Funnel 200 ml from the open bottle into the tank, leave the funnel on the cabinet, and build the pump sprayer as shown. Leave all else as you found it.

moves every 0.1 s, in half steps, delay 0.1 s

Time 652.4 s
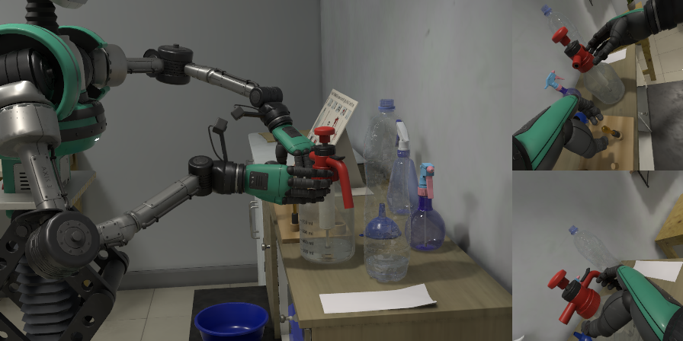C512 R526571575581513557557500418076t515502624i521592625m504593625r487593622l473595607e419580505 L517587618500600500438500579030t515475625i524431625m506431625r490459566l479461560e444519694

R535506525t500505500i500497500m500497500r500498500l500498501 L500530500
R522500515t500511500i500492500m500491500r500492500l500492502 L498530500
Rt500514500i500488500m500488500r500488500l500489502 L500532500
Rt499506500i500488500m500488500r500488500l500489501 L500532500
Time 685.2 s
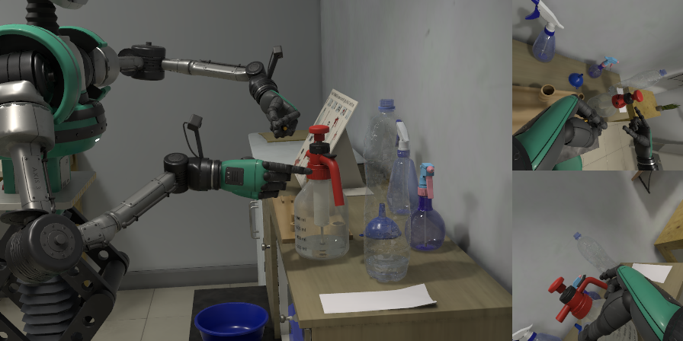C512 R513567574581514558559496419072t515488623i515605624m506543574r490539568l478538560e413580499 L509554628471531410415448510000t513451621i525451625m505445627r490459560l478460555e424517708

hold
Rr500501499
Lt499502501
hold
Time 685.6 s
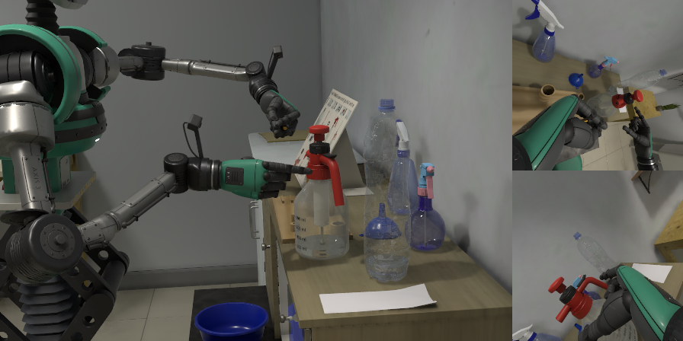C512 R513567574581514558559496419072t515488623i515605624m506543574r490540567l478538560e413580499 L509554628471531410415448510000t513452620i525452625m505445627r490459560l478460555e424517708

hold
hold
hold
hold
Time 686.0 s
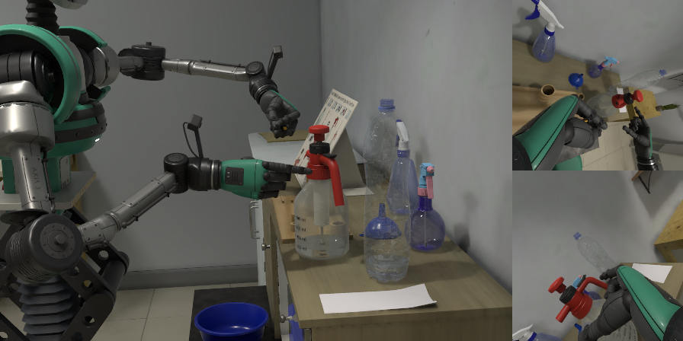C512 R513567574581514558559496419072t515488623i515605624m506543574r490540566l478538560e413580499 L509554628471531410415448510000t513451621i525452625m505445627r490459560l478460555e424517708

hold
Lm501504498
hold
hold
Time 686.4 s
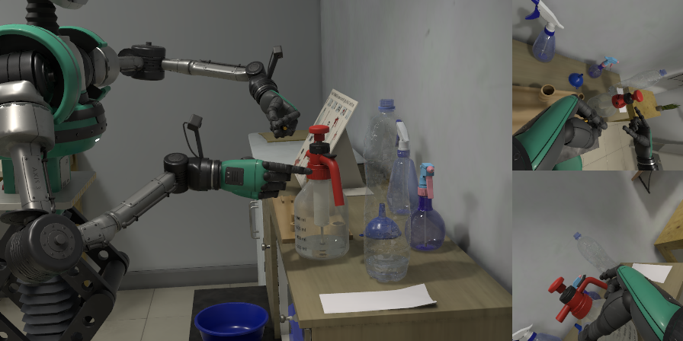C512 R513567574581514558559496419072t515488623i515605624m506543574r490540566l478538560e413580499 L509554628471531410415448510000t513451621i525452625m505445627r490459560l478460555e424517708

hold
hold
hold
hold
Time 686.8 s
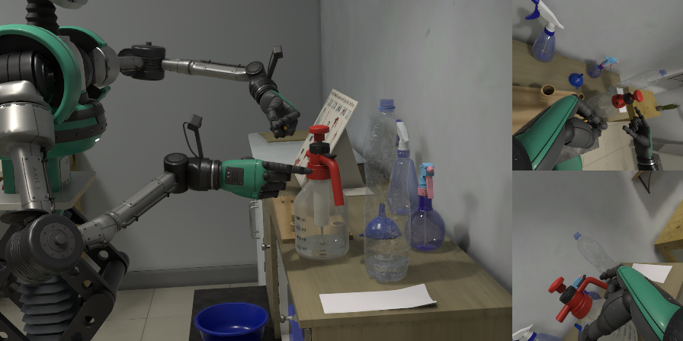C512 R513567574581514558559496419072t515488623i515605624m506543574r490540566l478538560e413580499 L509554628471531410415448510000t513451621i525452625m505444627r490459560l478460555e424517708

hold
Li500499500
hold
hold
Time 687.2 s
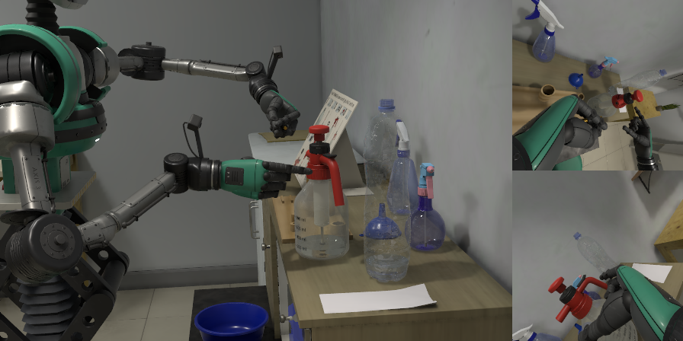C512 R513567574581514558559496419072t515488623i515605624m506543574r490540566l478538560e413580499 L509554628471531410415448510000t513451621i525453625m505444627r490459560l478460555e424517708

hold
hold
hold
hold
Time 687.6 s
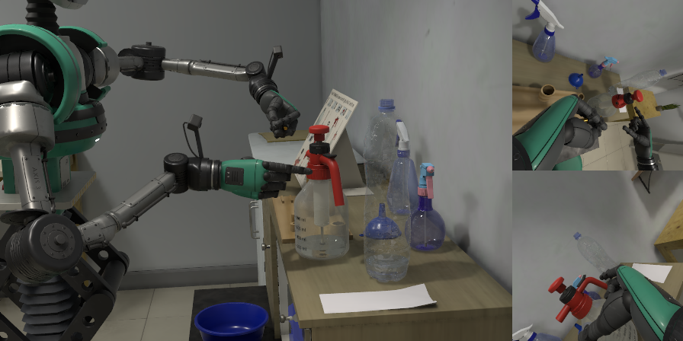C512 R513567574581514558559496419072t515488623i515605624m506543574r490540566l478538560e413580499 L509554628471531410415448510000t513451621i524453624m505444627r490459560l478460555e424517708

hold
hold
hold
hold
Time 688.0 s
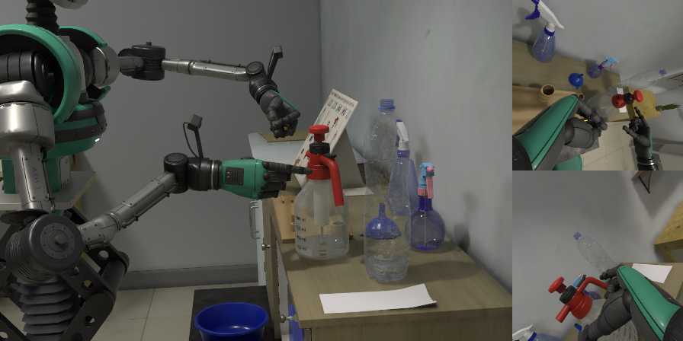C512 R513567574581514558559496419072t515488623i515605624m506543574r490540566l478538560e413580499 L509554628471531410415448510000t513452621i524453624m505444627r490459560l478460555e424517708

hold
hold
R495494518494496490500t500509502i499492502
R493488538485492479500t500515502i499486502
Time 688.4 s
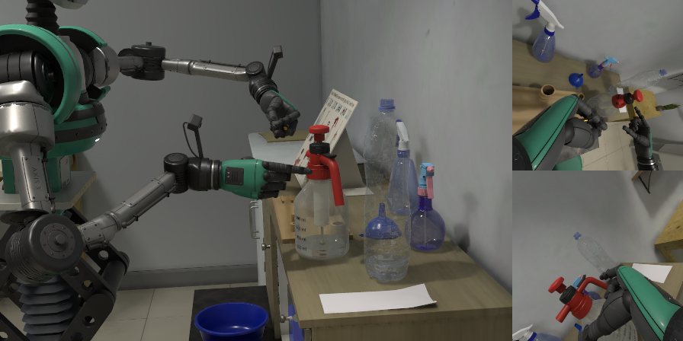C512 R513567575581513558559496419071t515488623i515605624m506543574r490540566l478538560e413580499 L509554628471531410415448510000t513452621i524453624m505444627r490459560l478460555e424517708

R490484552479488473500t500516501i500484501
R490484554479488471500t500512500i500489500
R490484550479488471500t500510500i500491500 Lm500506498
R493486544479488471500t500512500i500489500
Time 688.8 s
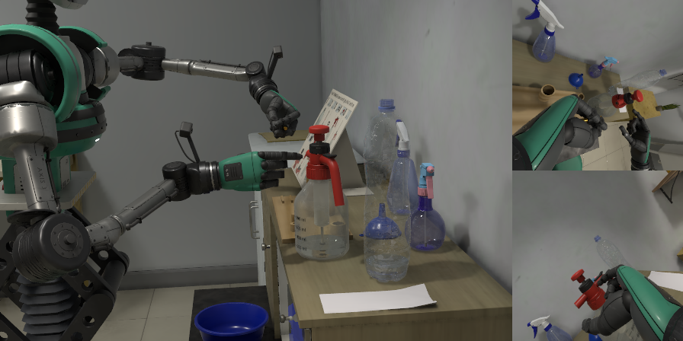C512 R510564585578506562562473426045t515505624i515588626m506543574r490540566l478538560e415580502 L509554628471531410415448510000t513452621i524453624m505444627r490459560l478460555e424517708

R495486538477486469500t500513500i500489500
R497488536477486469500t500511500i500490500 Lm501506497
R499488530477486471500t500509500i500488500
R499490526479486471500t500508500i500494500
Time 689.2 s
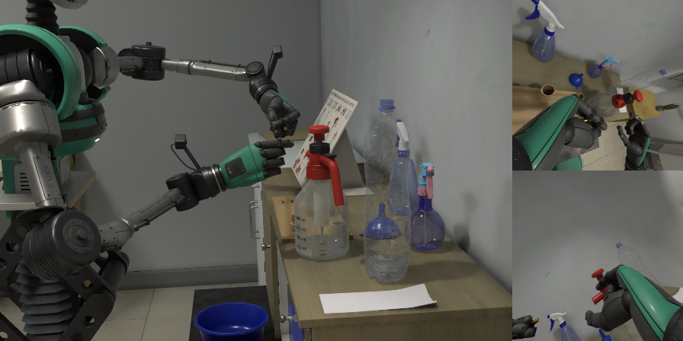C512 R509561593573500569559449438025t515519625i515576626m506543574r490540566l478538560e419579503 L509554628471531410415448510000t512452621i524453624m506444627r490459560l478460555e424517708

R499490524479486471500t500504500i500493500
R501492524479488471500t500504500
R503492522477488469500t500502499i500495499l500501499e538476487
R503492522477486469500t501511498i501488497m500500498r500500498l501501498
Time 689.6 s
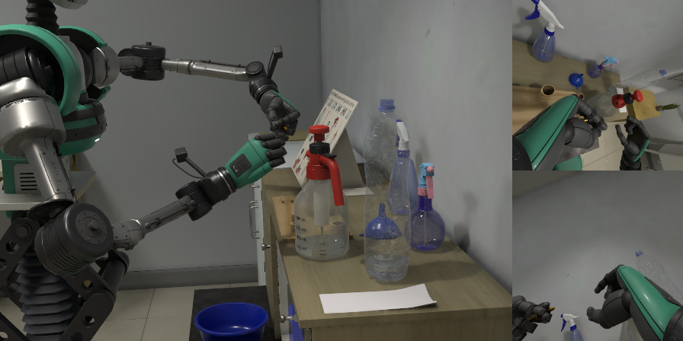C512 R509559599566496575551429452016t515525625i515568626m506543574r490540566l478538560e425577501 L509554628471531410415448510000t512452621i524453624m506443627r490459560l478460555e424517708

R505490522477486471500t500502499i500497499m500501500r500500499l501500500
R505492524479486471500t500500501i500502500
R505490528479486471500m500500501r500500501l500500501
R505490532477486471500t500498501
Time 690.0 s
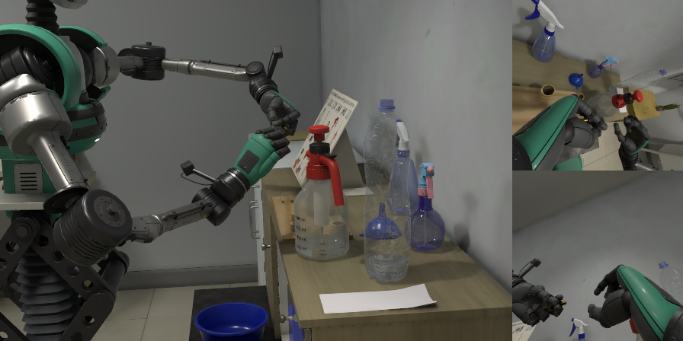C512 R509557604557495582537413468011t515528624i516564625m506544574r490540566l479539560e433572500 L509554628471531410415448510000t512452621i524453624m506443627r490459560l478460555e424517708

R505488540477486471500
R504490546477486473500
R502490548479488475500
R503490544481490477500
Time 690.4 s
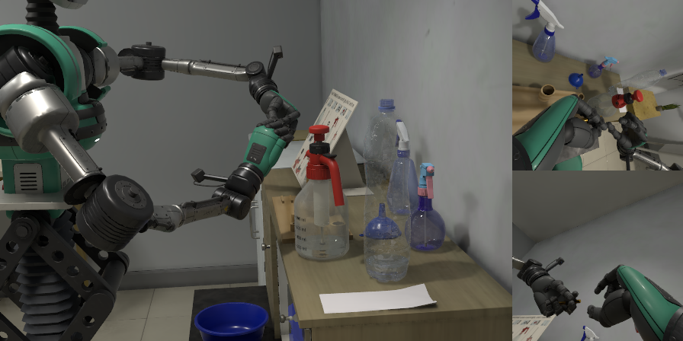C512 R509555613548497588520403486012t515527625i516566625m506544574r490540566l479539560e441567503 L509554628471531410415448510000t512452621i524453624m506443627r490459560l478460555e424517708

R501492528488494486500
hold
L498498500
hold
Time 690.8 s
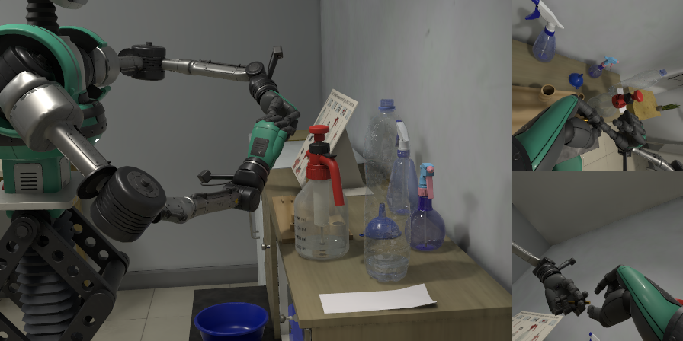C512 R509554618545499590512401493012t515527625i516566625m506544574r490540566l479539560e446564506 L509554628471531410415448510000t512452621i524453624m506443627r490459560l478460555e424517708

hold
hold
R506496504494494506500t500502500i500499501
R512494510486488510500t500505499i500499500
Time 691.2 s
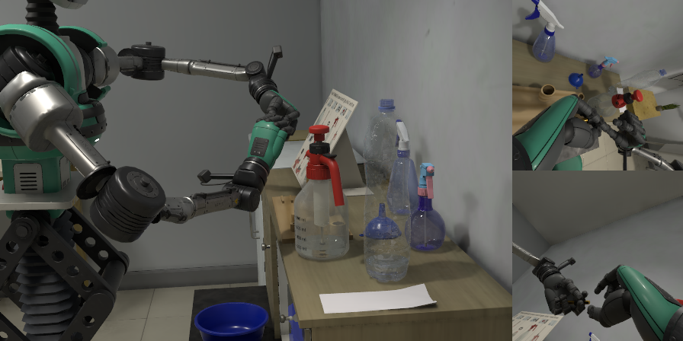C512 R509554618544499590512401493012t515527625i516566625m506544574r490540566l479539560e446564505 L509554628471531410415448510000t512452621i524453624m506443627r490459560l478460555e424517709

R514492512486486508500t501511497i501493498m500500498r500500498l500500498
R512496514490488506500t500502499i500498499m500500501r500500499l500500499 L500500500
R509498516494494504500t500497501i499500501m500500501r500499500
R507500516m500500501r500500501l500500501
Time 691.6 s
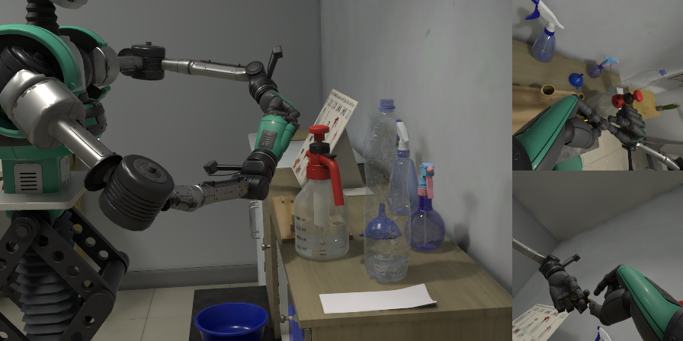C512 R512554621536509593517402503004t516534623i516562624m506543574r490540565l479539559e450559505 L509554628471531410415448510000t512452621i524453624m506443627r490459560l478460555e424517709

R505500516
R506500514t500499500
hold
hold
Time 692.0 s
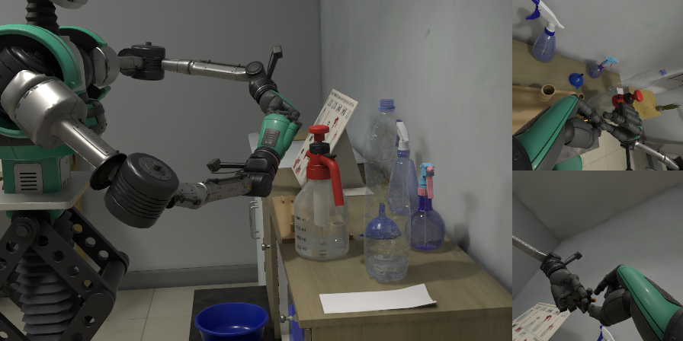C512 R513554624536510593518402504010t515529625i515565626m506543574r490540566l478539560e452559508 L509554628471531410415448510000t512452621i524453624m506443627r490459560l478460555e424517709

hold
hold
Lt500501501
hold
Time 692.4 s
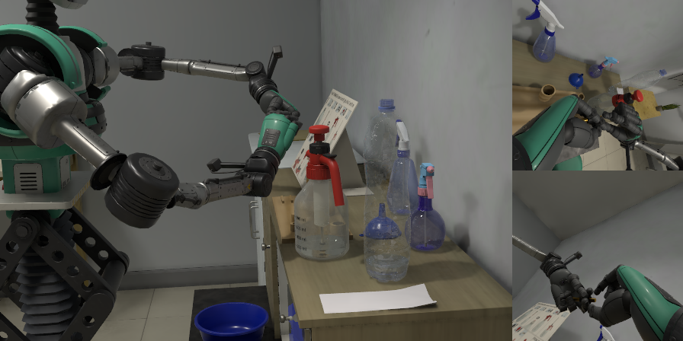C512 R513554624536510593518402504010t515529624i515565626m506543574r490540566l478539560e452559508 L509554628471531410415448510000t512452621i524453624m506443627r490459560l478460555e424517709

hold
R500500504
Rt500503500i501495500
Rt500505500i501493500
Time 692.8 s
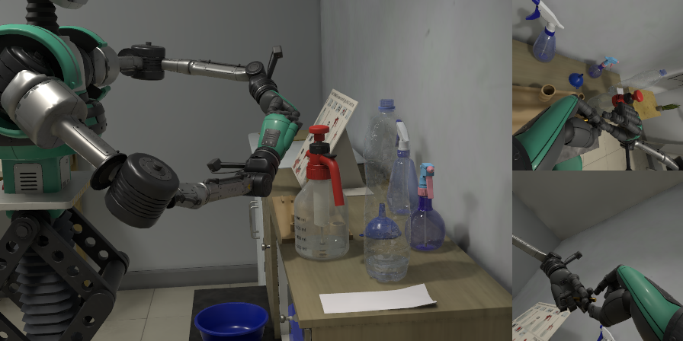C512 R513554625536510593518402504010t515529624i515565626m506543574r490540566l478539560e452559508 L509554628471531410415448510000t513451621i524453624m506443627r490459560l478460555e424517709

Ri501493500
R500498502t501506500i501493500
Rt501506500i501493500
Rt501507499i500496499
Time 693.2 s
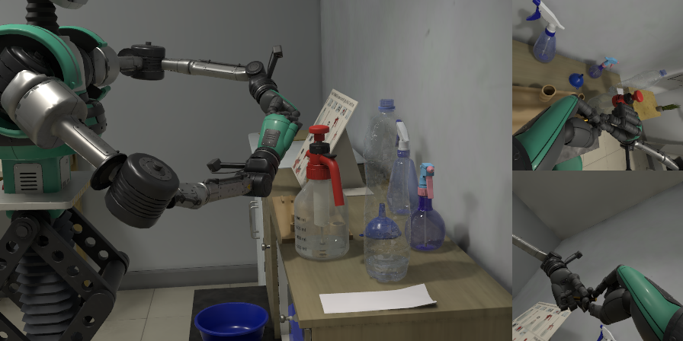C512 R513554625536510593518402504004t514531625i516557627m506543574r490540566l478539560e452559508 L509554628471531409415449510000t513451621i524453624m506443627r490459560l478460555e424517709

Rt501509499i500498499
Rt501510499
hold
Ri500496499 Li500498501
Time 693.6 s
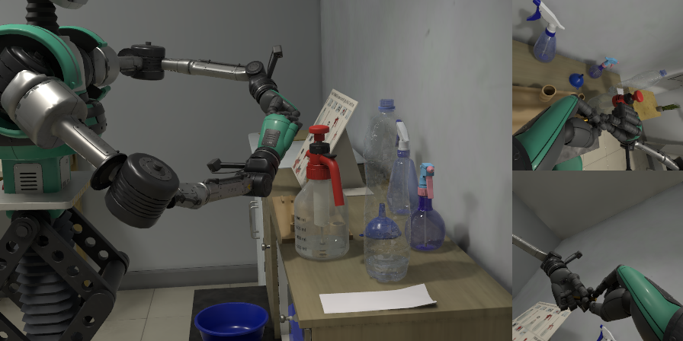C512 R513554625536511593518402504001t513535626i516557626m506543574r490540566l478539560e452559508 L509554628471531410415449510000t513451621i524453624m506443627r490459560l478460555e424517709

Rt504512496i502488496m500500499r500500499l501500499
Rt505524490i504475489m500500497r500500497l501500497
Rt507535481i507465480
Rt507536481i507464479m500500497r500500497
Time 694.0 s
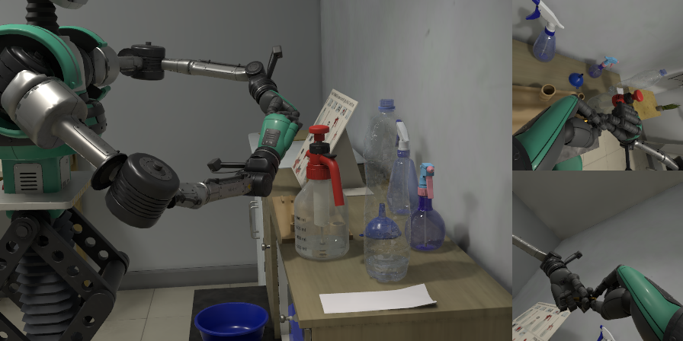C512 R513554625536510593518402504000t512539624i517555626m506543572r490540564l479539558e452559508 L508554628471531410415448510000t512452621i524453624m506443627r490459560l478460555e424517709

Rt509533482m500500497r500500497l501500498 Lt500501500
Rt510521488i505474483m500500497r500500497l501500498 Li501497501
Rt510519489i505477485m500500497r500500497l500500498
Rt510518490i505478486m500500498l500500498
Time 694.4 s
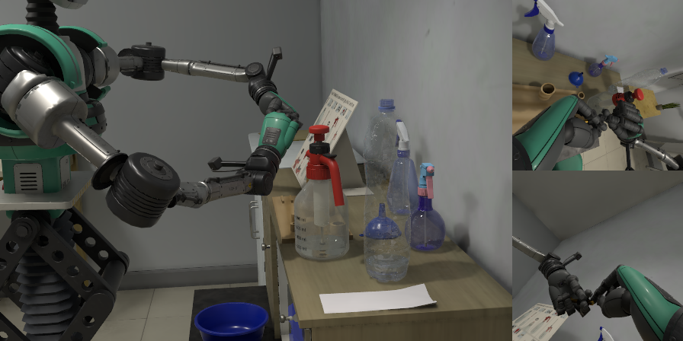C512 R513553625536510593517402503000t509554618i518543621m506545570r490540561l479539555e452559508 L508555628470531410415448510000t512452621i524454624m506443627r490459560l478460555e424517709

R494504494t509511495i503485492m500499499r500501500l501500500 Lm500507497
R490502490t507496503i500501500m500500502r500500502l500500503
R490502486t505479506i497517503r499501505
R492504486t505477506i497520503m500500502l500499503e499492484
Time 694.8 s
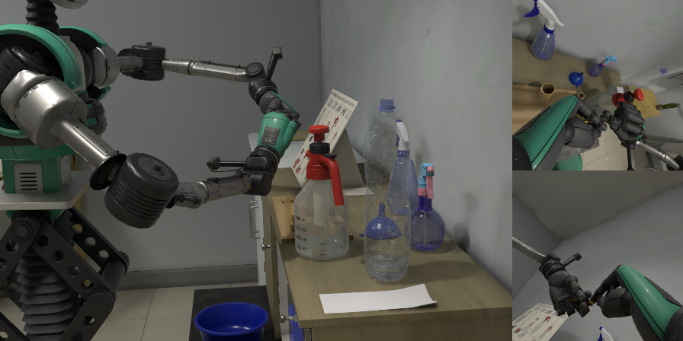C512 R513553624536510593517402504000t508553619i518544622m506545570r491540561l479539555e452559507 L508554628470531410415448510000t512452621i524454624m506443627r490459560l478460555e424517709

R494502488t506479504i498518503m500499504r500501503l500500502 Li501497501
R496500490r500500502l500500502
R498500494
Rt501499501i499501500
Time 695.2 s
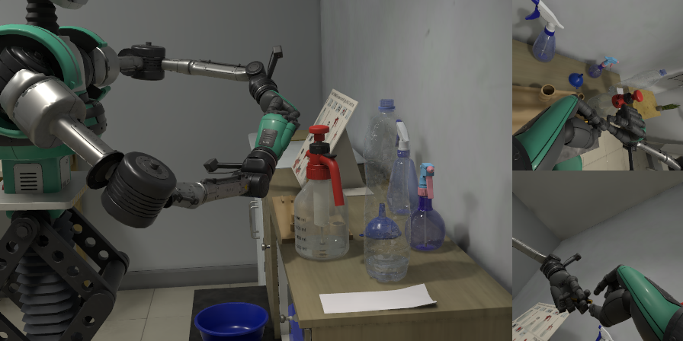C512 R511553621536510593518402504009t514530624i516564626m506544574r490541565l479539559e451558505 L509554628471531410415448510000t512452621i524454624m506443627r490459560l478460555e424517709

hold
hold
Rt501500500
hold
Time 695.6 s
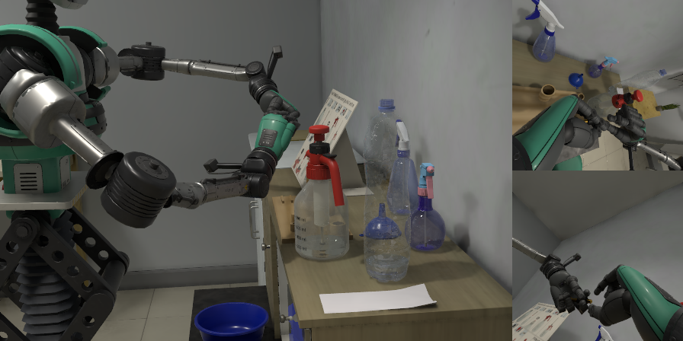C512 R511554621536510593518402504009t514530625i515564626m506544574r490541566l478539559e451558504 L509554628471531410415448510000t512452621i524454624m506443627r490459560l478460555e424517709

hold
hold
hold
R491498480t500495500i500505500
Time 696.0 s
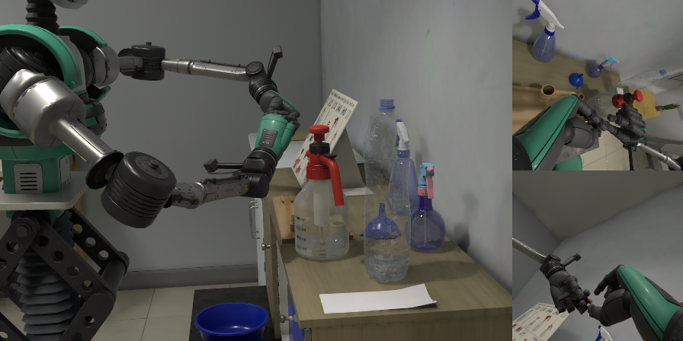C512 R511553621536510593518402504010t515529625i515564626m506544574r490541566l478539559e451558504 L509554628471531410415448510000t512452621i524454624m506443627r490459560l478460555e424517709

R483498459500500502500t500498500i500502500
R482504443506506508500t500493500i500507500
R484512441514514514500t500489500i500511500
R488520446517518521500t500484500i500516500
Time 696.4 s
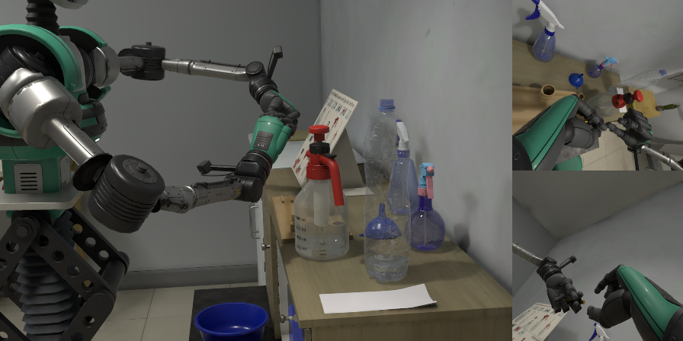C512 R509554613538510592522402501017t515525625i515569626m506544575r490541566l478539559e447558498 L509554628471531410415448510000t512452621i524454624m506443627r490459560l478460555e424517709

R494522452519518523500t500482500i500518500
R495522456519520525500t500482500i500518500
R495520460521520525500t500482500i500517500
R495516464521518523500e462522495
